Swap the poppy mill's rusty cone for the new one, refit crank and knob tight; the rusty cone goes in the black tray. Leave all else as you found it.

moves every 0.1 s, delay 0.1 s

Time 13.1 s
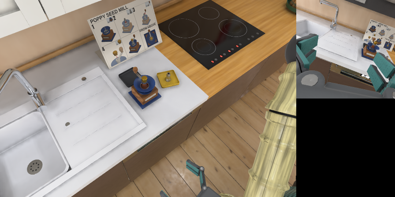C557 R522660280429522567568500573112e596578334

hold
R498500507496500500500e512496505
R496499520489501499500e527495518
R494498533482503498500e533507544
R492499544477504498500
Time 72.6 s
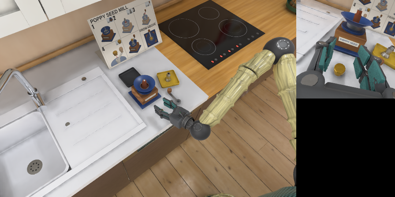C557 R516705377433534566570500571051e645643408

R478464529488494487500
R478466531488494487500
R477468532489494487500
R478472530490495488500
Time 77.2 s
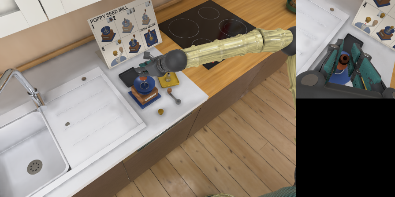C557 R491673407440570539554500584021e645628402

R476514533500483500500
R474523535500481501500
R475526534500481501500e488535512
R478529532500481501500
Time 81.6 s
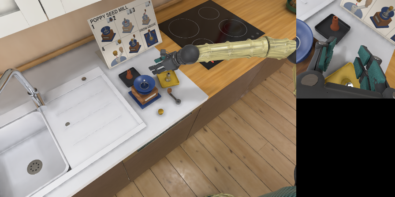C557 R513696430439570536552501586052e667648409

R543509492500521498500e520505498
R533510493500517498500
R521510495499512498500
R509506498
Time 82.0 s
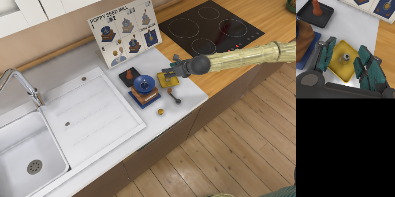C557 R530699427452571551573501568052e677649408

R502503499500502499500
hold
R500500500
hold
hold
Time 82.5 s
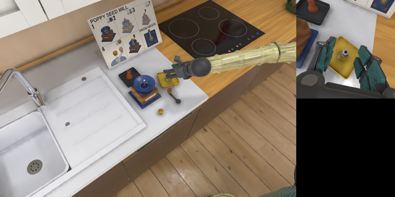C557 R531701427454571553576500565052e677649408

R498508504500494500488
R496516509500489500500
R494519511500491500500
R493518509500495500500
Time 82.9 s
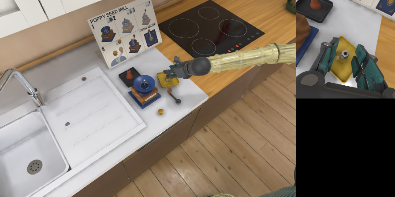C557 R530705430449572548569500572040e679652409

R492515505
R494510504500499500500
R497505502
R499502501
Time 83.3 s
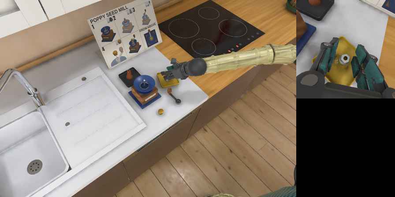C557 R527711433448572546567500575040e677654409

hold
R500499499500500500460
hold
hold
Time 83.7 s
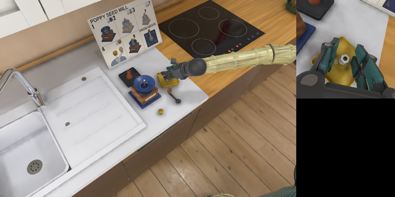C557 R527711433448572546567500575021e677654409

hold
hold
hold
hold
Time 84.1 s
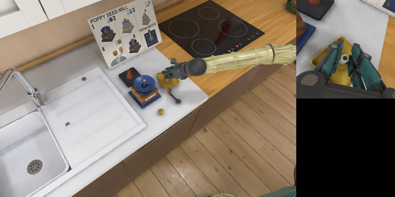C557 R527711433448572546567500575021e677654409

hold
R499491499
R499481499
R496470496500501500500
R492463492500503500500
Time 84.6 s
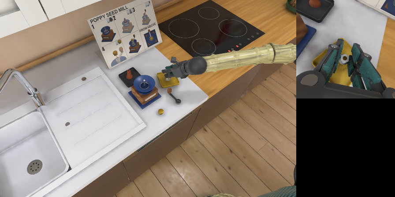C557 R527706433448572546567500574021e677651409

R484461486500504500500
R477462482501504500500e474478497
R473464478501504500500e468478497
R471467475500504500500
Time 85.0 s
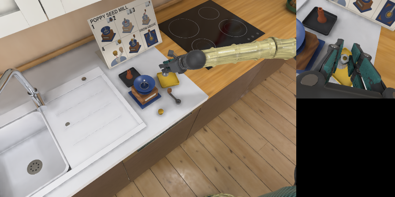C557 R519690426450572549571500571021e666642407

R469470473500504500500
R467472472501504500500
R466476471501504500500
R467480472500503500500
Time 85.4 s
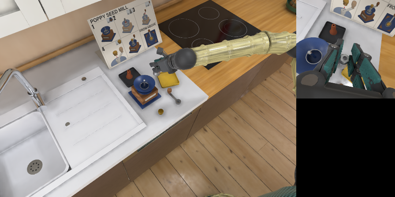C557 R506677415454572552575500566021e649630404

R471487475500503500500
R477494480
R486503488500501500500
R495508495500501501500
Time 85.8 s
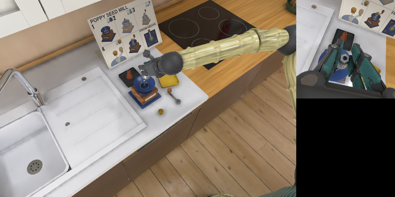C557 R494673405456572554577500564021e637625400

R499506499
R500501500500500500500
R500499499
hold
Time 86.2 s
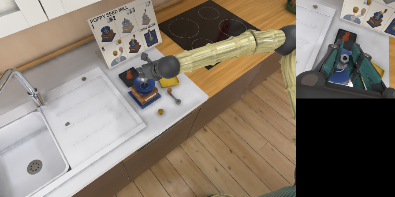C557 R493675404456572554578500563021e636626400

hold
R501500499
R501502499
R501503499
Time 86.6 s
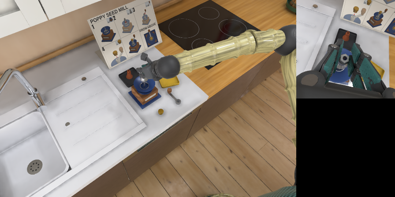C557 R494676404456572554578500563021e636626400

R500505499
R500505499
R500504499
R500502499e500505502
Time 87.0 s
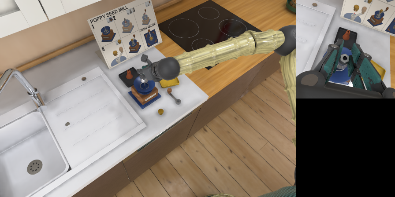C557 R494678404456572554578500563021e636627401

hold
hold
hold
R500511499
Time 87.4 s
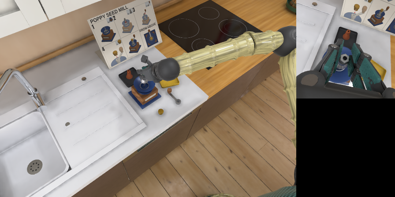C557 R494678404456572554578500563021e636628401

R500523499
R500528500
R500525500
R501517499
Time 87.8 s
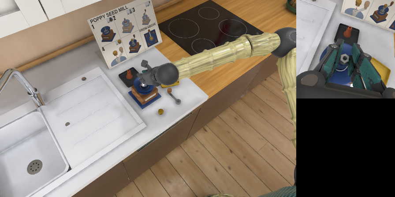C557 R494687404456572554578500563021e635631402

R500511499
R500505499
hold
hold
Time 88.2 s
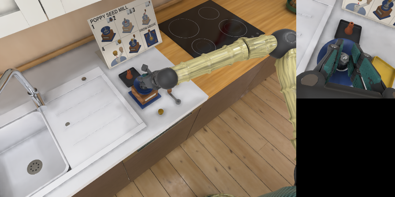C557 R494692404456572554578500563021e634633403

hold
R500500500500500500515
R500500500500500500514
hold
hold
